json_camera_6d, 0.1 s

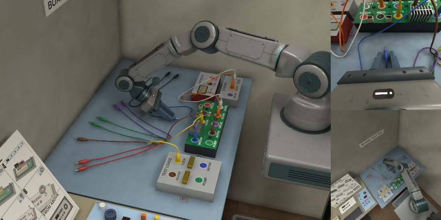R 19 23 1664, 75 60 29, -15 58 -80, 23. Base. Camera 1008, 1 -81 -58
{"arm": {"position": [0.019, 0.023, 1.664], "rotation": [0.649, -0.554, -0.521, -0.152, 0.577, -0.803], "gripper": 0.023}, "base": [0.000, 0.000, 0.000]}

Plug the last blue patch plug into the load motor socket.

{"arm": {"position": [0.020, 0.026, 1.666], "rotation": [0.648, -0.551, -0.525, -0.160, 0.576, -0.802], "gripper": 0.023}, "base": [0.000, 0.000, 0.000]}
